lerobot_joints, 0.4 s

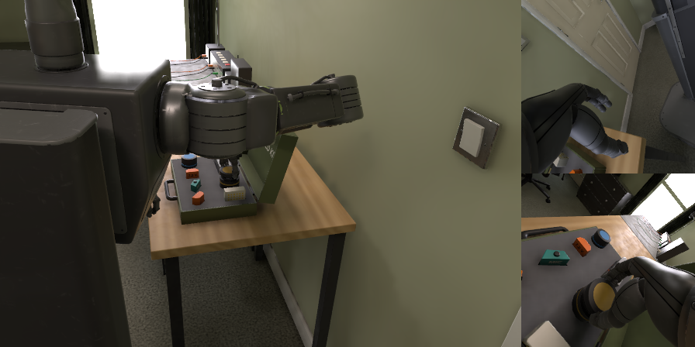R joints 84 47 -114 95 55 -29 39, 561 -175 892, 2 -1 -100, 85 53 1, 51, tips 12 7 104, 20 70 105, 5 70 105, -8 35 48, -18 34 44. L joints 71 38 -99 128 82 -48 -33, 279 -1 937, 3 -5 -100, 45 89 -3, 59, tips 13 -4 105, 20 -75 105, 5 -75 106, -9 -34 56, -18 -33 50. Torso joints 786. Base. Camera -505 -296 1485, 87 3 -49, 5 -100 4
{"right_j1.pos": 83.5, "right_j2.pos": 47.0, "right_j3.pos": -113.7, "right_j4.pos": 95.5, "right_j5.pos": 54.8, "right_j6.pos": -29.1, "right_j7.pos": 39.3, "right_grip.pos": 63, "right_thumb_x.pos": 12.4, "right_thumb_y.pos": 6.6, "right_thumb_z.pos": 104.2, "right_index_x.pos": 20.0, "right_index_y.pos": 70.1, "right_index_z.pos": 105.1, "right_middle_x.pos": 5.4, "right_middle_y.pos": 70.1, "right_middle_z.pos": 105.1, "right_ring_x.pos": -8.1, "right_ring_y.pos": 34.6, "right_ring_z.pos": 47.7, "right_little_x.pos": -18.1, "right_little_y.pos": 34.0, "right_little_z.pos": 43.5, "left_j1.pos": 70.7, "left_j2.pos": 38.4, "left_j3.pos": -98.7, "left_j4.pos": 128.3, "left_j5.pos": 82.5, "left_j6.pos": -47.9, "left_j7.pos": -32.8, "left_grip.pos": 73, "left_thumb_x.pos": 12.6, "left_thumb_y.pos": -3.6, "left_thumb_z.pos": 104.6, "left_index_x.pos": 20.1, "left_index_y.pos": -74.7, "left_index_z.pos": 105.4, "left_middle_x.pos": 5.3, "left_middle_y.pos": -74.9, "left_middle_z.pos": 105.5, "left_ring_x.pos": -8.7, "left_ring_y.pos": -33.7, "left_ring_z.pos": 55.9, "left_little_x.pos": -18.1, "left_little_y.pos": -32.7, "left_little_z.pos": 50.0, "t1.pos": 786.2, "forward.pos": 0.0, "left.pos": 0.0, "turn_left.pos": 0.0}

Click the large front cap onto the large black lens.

{"right_j1.pos": 81.3, "right_j2.pos": 46.9, "right_j3.pos": -112.6, "right_j4.pos": 95.4, "right_j5.pos": 49.6, "right_j6.pos": -29.3, "right_j7.pos": 42.2, "right_grip.pos": 44, "right_thumb_x.pos": 12.5, "right_thumb_y.pos": 22.6, "right_thumb_z.pos": 103.2, "right_index_x.pos": 19.1, "right_index_y.pos": 63.0, "right_index_z.pos": 104.6, "right_middle_x.pos": 5.4, "right_middle_y.pos": 61.3, "right_middle_z.pos": 104.2, "right_ring_x.pos": -8.2, "right_ring_y.pos": 34.5, "right_ring_z.pos": 47.6, "right_little_x.pos": -18.0, "right_little_y.pos": 34.7, "right_little_z.pos": 42.8, "left_j1.pos": 70.7, "left_j2.pos": 38.3, "left_j3.pos": -98.7, "left_j4.pos": 128.3, "left_j5.pos": 82.5, "left_j6.pos": -47.9, "left_j7.pos": -32.8, "left_grip.pos": 72, "left_thumb_x.pos": 12.6, "left_thumb_y.pos": -3.5, "left_thumb_z.pos": 104.6, "left_index_x.pos": 20.1, "left_index_y.pos": -74.9, "left_index_z.pos": 105.4, "left_middle_x.pos": 5.3, "left_middle_y.pos": -75.0, "left_middle_z.pos": 105.6, "left_ring_x.pos": -8.8, "left_ring_y.pos": -33.5, "left_ring_z.pos": 55.3, "left_little_x.pos": -17.9, "left_little_y.pos": -32.7, "left_little_z.pos": 49.4, "t1.pos": 786.2, "forward.pos": 0.0, "left.pos": -0.2, "turn_left.pos": 0.0}
